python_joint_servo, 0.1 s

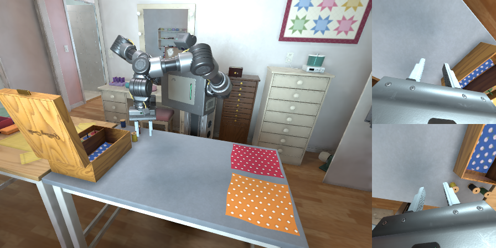R joints 125 -1 -107 98 -67 32 147, 459 9 196, 0 1 -100, 69 -72 0, 45. L joints 122 9 -121 79 -72 36 22, 586 131 197, -1 0 -100, 70 -72 -1, 45. Torso joints 658. Base. Camera 1087 695 590, -75 -51 -42, -57 82 3
right.servo_j([2.175, -0.017, -1.862, 1.717, -1.171, 0.551, 2.566])
right.gripper.move(0.045)
left.servo_j([2.131, 0.152, -2.108, 1.385, -1.251, 0.626, 0.379])
left.gripper.move(0.045)
torso.move(0.658)
base.move(0.000, 0.000, 0.000)

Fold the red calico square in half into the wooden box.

right.servo_j([2.176, -0.016, -1.862, 1.719, -1.170, 0.551, 2.563])
left.servo_j([2.132, 0.154, -2.107, 1.387, -1.252, 0.626, 0.379])
base.move(0.000, 0.000, 0.108)
